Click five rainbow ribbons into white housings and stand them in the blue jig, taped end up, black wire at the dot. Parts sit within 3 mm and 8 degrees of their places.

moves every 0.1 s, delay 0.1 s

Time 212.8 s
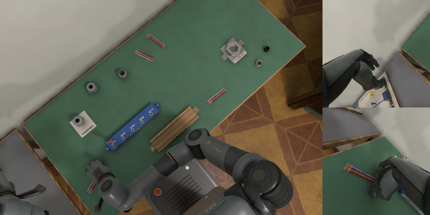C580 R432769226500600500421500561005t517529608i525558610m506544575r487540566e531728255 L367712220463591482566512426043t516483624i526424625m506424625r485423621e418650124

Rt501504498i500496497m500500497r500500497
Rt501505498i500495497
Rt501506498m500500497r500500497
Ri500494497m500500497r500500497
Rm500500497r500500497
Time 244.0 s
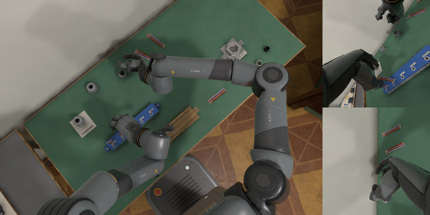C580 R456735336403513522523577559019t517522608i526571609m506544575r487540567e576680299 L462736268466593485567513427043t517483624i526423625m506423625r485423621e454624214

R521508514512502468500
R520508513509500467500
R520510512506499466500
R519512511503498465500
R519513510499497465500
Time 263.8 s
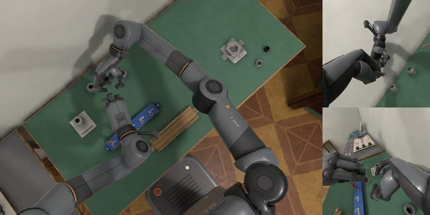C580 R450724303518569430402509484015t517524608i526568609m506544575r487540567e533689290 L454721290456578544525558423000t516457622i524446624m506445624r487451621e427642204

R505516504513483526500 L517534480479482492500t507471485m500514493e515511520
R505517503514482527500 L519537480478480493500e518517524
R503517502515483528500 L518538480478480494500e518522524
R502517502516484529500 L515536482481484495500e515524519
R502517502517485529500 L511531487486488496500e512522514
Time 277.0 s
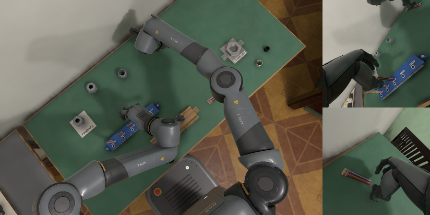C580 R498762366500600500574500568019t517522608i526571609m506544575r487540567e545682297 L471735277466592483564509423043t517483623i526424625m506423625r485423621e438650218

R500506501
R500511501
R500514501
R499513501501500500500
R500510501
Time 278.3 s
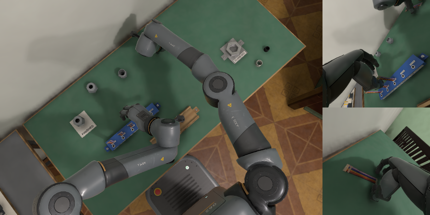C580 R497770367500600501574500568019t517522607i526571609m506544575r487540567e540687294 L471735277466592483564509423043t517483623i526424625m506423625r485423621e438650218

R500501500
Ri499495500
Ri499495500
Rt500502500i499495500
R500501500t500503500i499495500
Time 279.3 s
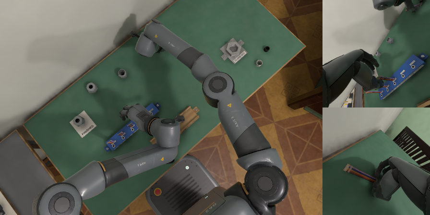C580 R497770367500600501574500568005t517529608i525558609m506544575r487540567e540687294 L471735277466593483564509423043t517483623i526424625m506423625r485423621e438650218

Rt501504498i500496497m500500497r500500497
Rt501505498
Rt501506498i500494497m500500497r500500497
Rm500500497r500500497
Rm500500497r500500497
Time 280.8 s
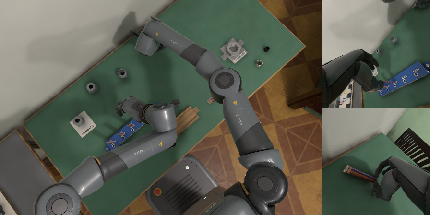C580 R496764366497600501569502572005t517529608i525558609m506544564r487542557e544683296 L469729283482595474577497437047t517485623i526422625m506422625r485422621e438649218

R482476488502477511500 L488481526496475479500
R480474479502473513500 L487486525497475478500
R481473470503471514500 L487490523497475477500
R483472462503472514500 L487493521498475476500
R486471455503473513500 L487494520498476475500
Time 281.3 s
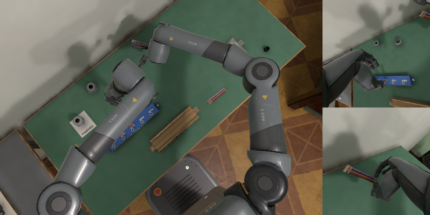C580 R485750355474597499528508596006t517529608i525558609m506545563r486543557e567674300 L464721296535589470588458478047t517485623i526422625m506422625r485422621e438654219

R490471451502475511500 L487495518499477475500
R493474448502477510500 L486495516499478475500
R496476446502478510500 L487496514499478475500
R499478448501480508500 L491498512499480477500
R500481454501484506500 L497501510499484482500
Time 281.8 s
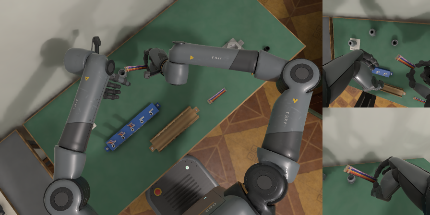C580 R481736328458590489484504599006t517529608i525558609m506545563r486543557e588665297 L459717306580560493560421513047t517485623i526422625m506422625r485422621e439663220

R500487464500488505500 L505505507500489487500
R501492476500492504500 L514509504500494493500
R501495487500495502500 L518510503500497497500e499504499
L520510502e500502499
R500500499 L516508501
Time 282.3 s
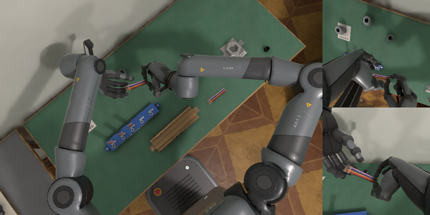C580 R482730313455587483467501595006t517529608i525558609m506545563r486543557e597661293 L465720309589545506543412521047t517485623i526422625m506422625r485422621e439668221

R499500500499500500500 L511506500
R499500500 L506503500
hold
hold
hold
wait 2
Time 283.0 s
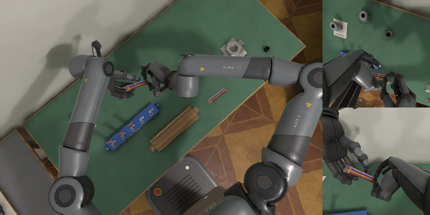C580 R481730313455587482467502594006t517529608i525558609m506545563r486543557e596661293 L469723310589546506544413521047t517485623i526422625m506422625r485422621e440669221

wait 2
L501501500t500494500i499505500m500506500r501506500
L503502500501501499500t500488500i499511500m500511500r501511500
L506503500t500488500i499512500m500512500r501512500
L507504500501501499500t500489500i499511500m500511500
L508505500501501499500t500497500i499505500m500506500r500506500
L508505500t500498500i500503500
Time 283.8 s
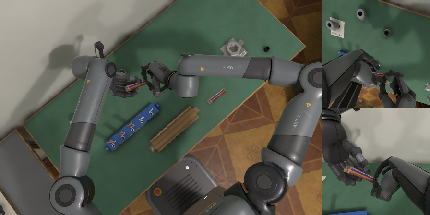C580 R481730313455587482467502594006t517529608i525558609m506545563r486543557e596661293 L471724310590544505543412519020t517471623i525435625m506435625r486434621e440670221

L506504500500501499500t500501500
L504503499t501494499i500505499m500503499
Lt500499500i500501500m500501500
L500500500t500495499i500503499m500502499
Lt500501500i500498500m500499500
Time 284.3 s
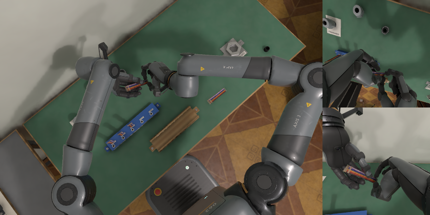C580 R481730313455587482467502594006t517529608i525558609m506545563r486543557e596661293 L474726310590543504542411519014t517469623i525439624m506438624r486437621e440672221

hold
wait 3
Lt500497500i500504500m500504500r500505500
hold
Li500504500m500505500r501506500
Lt500497500i500504500m500505500r501506500
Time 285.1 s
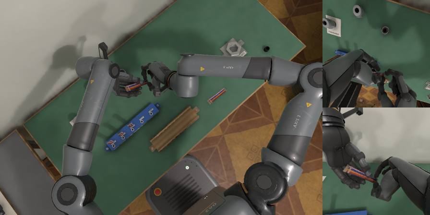C580 R481730313455587482467502594006t517529608i525558609m506545563r486543557e596661293 L474726310590543504542411519010t517467623i525441624m506441624r486441621e440672221

Li500504500m500505500r501506500
Lt500497500i500504500m500505500r500505500
Lt500497500i500505500m500504500
Lt500497500i500505500m500503500
Lt500501500i500501500m500501500r500502500
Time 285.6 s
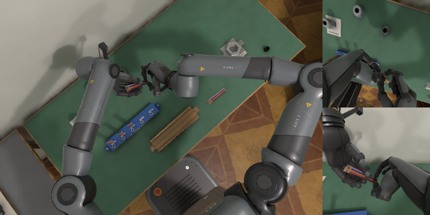C580 R481730313455587482467502594006t517529608i525558609m506545563r486543557e596661293 L474726310590543504542411519000t517464623i524446625m506447625r487448621e440672221

Lt501488496i500506497m500504498r500504500
Lt503475489i499513494m500507496
Lt505466483i499518491m500510494
Lt505469484i499517491m500511494
Lt505469484i498519490m500512493
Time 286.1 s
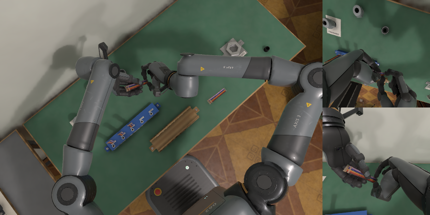C580 R481730313455587482467502594006t517529608i525558609m506545563r486543557e596661293 L474726310590543504542411519000t517460622i524448624m506447625r487452621e440672221

Lm500513493
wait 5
Lt502484494i499510496m500507497
Lt500501500i500501500m500501500
Li500499500m500499500r500499500
Lt500501500i500499500m500498500r500498500
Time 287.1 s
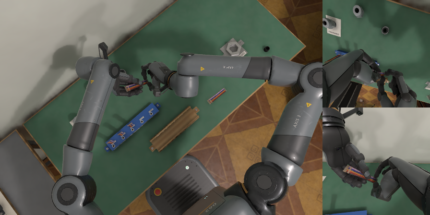C580 R482730313455587482467502594006t517529608i525558609m506545563r486543557e596661293 L474726310590543504542411519000t517461623i524447624m506447625r487452621e440672221

Lt500501499i500498499m500498499r500497500
Lt500502500i500497500m500497500r500496500
Lt500507500i501492500m500492500r499489500
Lt500507501r499492500
Lt500504501r499492500
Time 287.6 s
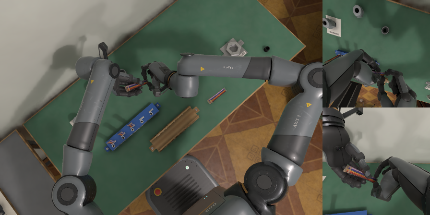C580 R481730313455587482467502594006t517529608i525558609m506545563r486543557e596661293 L474726310590543504542411519005t517465623i524443624m506443625r487447621e440672221

Lr500495500
hold
hold
Lr500499500
hold
L500499501
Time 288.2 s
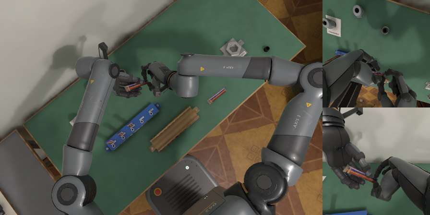C580 R481730313455587482467502594006t517529608i525558609m506545563r486543557e596661293 L474726310590543504542411519015t517469624i525438624m506437625r486438621e440672221

hold
hold
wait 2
L499500500
hold
hold
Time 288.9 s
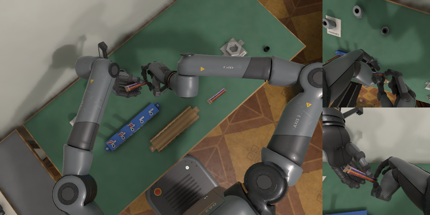C580 R481730313455587482467502594006t517529608i525558609m506545563r486543557e596661293 L474726310590543504542411519015t517469624i525438624m506437625r486437621e441672221

hold
Lt500495500i500504500m500506499r500506500
hold
Lt500495500i500504500r501506500
Lt500496500i500504500m500504500r501506500
Lt500496500i500504500m500504500r501506500
Lt500496500i500504500m500504500
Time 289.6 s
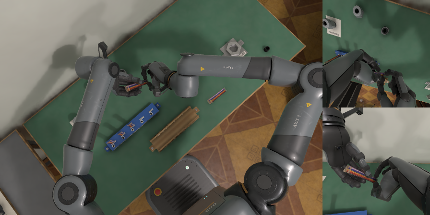C580 R481730313455587482467502594006t517529608i525558609m506545563r486543557e596661293 L474726310590543504542411519004t517463624i524442624m506443624r487444621e441672222

Li500505500m500504500
Lt501494498i500503499m500501499r500502500
Lt503480491i499509495m500505497
Lt505468483i499515492m500508495
Lt505466482i499518491m500511495
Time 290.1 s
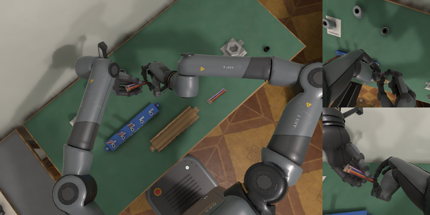C580 R481730313455587482467502594006t517529608i525558609m506545563r486543557e596661293 L474726310590543504542411519000t517460623i524446624m506445624r487450621e441672222

Lt505469483m500512494
hold
Li498519491
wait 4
Rt500503499i500497499
Rt501500500i500499500
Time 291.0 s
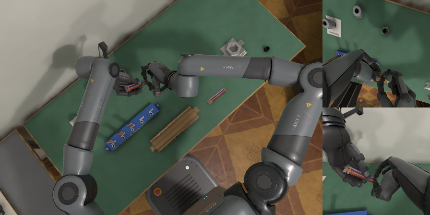C580 R481730313455587482467502594005t517529608i525558609m506545563r486543557e596661293 L474726310590543504542411519000t516457622i524446624m506445625r487450621e441672222

Rt500499500i500501500
Rt500498500i500502500
Rt499497500i500503500
Rt500496500i501504500
Rt500494500i501509500m500499504r500499504
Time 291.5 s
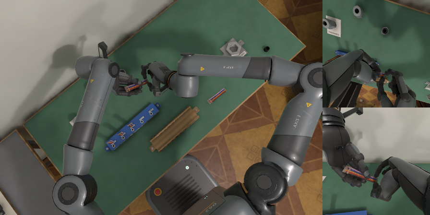C580 R482730313455587482467502594009t517527608i525561610m506545563r486543557e596661293 L474726310590543504542411519000t516457622i524446624m506445625r487450621e441672222

Rt500497500m500500506r500499505
Rt500499500m500501507r500499505 Lt506471484m500513493
Rm500500506r500499505
Rt500501500m500500505r500499505
Rm500499504r500499504
